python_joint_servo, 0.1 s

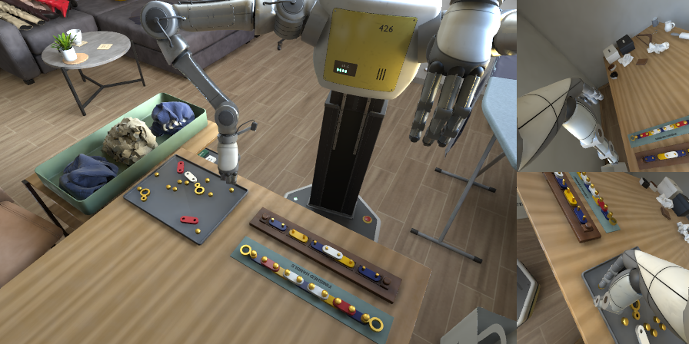R joints 58 82 -124 133 -2 -41 96, 360 -329 55, -24 -8 -97, 92 30 -26, 9, tips 16 33 134, 17 68 136, 7 47 81, -11 43 71. L joints 100 63 -58 123 83 -96 81, 581 128 582, 0 0 -100, -100 0 0, 104, tips 9 10 133, 25 -112 135, 6 -113 135, -11 -113 131. Torso joints 774. Base. Camera 1056 45 863, -66 -27 -71, -37 93 -1
right.servo_j([1.014, 1.439, -2.158, 2.316, -0.042, -0.715, 1.671])
right.gripper.move(0.009)
right.move_thumb(0.016, 0.033, 0.134)
right.move_index(0.017, 0.068, 0.136)
right.move_middle(0.007, 0.047, 0.081)
right.move_ring(-0.011, 0.043, 0.071)
left.servo_j([1.742, 1.093, -1.014, 2.142, 1.453, -1.682, 1.420])
left.gripper.move(0.104)
left.move_thumb(0.009, 0.010, 0.133)
left.move_index(0.025, -0.112, 0.135)
left.move_middle(0.006, -0.113, 0.135)
left.move_ring(-0.011, -0.113, 0.131)
torso.move(0.774)
base.move(0.000, 0.000, 0.000)

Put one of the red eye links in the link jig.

right.servo_j([1.001, 1.457, -2.144, 2.333, -0.069, -0.728, 1.688])
right.move_index(0.016, 0.068, 0.135)
right.move_ring(-0.011, 0.043, 0.072)
left.servo_j([1.742, 1.094, -1.013, 2.143, 1.454, -1.683, 1.421])
